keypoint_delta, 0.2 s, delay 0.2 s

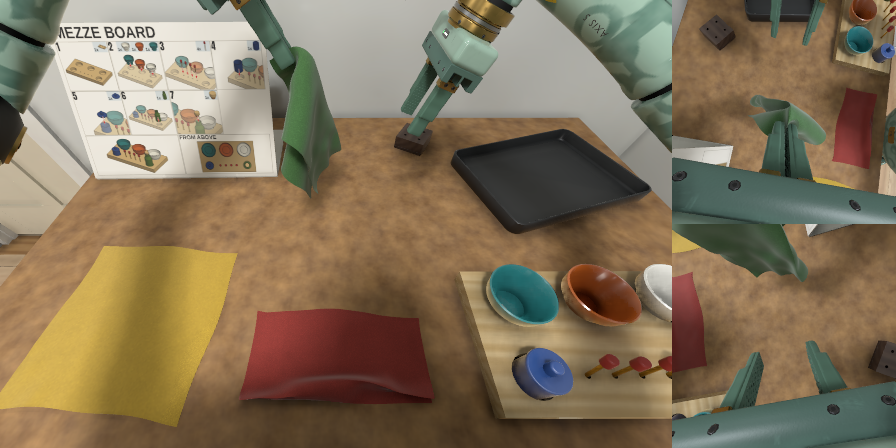R 119 227 391, -36 93 -1, -1 0 100, 50. L -65 137 377, 48 88 -1, 0 -1 -100, 2. Base. Head 0 52. Camera 440, 0 78 62, 100 0 0

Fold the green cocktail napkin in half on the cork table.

R527502483470486499470487499 L496469483534477495534477504 B500500500
